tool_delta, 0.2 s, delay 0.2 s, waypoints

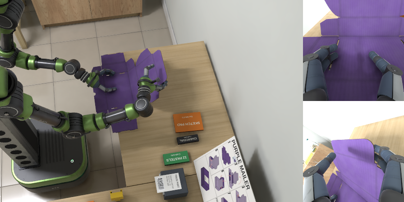R 67 1463 942, 50 42 76, 58 49 -65, 88, tips 0 -53 145, 12 52 147, -12 52 147. L -177 1635 1009, 89 41 20, 18 10 -98, 76, tips 0 47 146, 12 -46 147, -12 -46 147. Base. Camera 2434, 2 88 48, 100 -2 0

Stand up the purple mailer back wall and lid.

R503508439500499501499t500499500i500499500m500500500 L493500502501498502503t500502500i500500500m500501500 B501499500
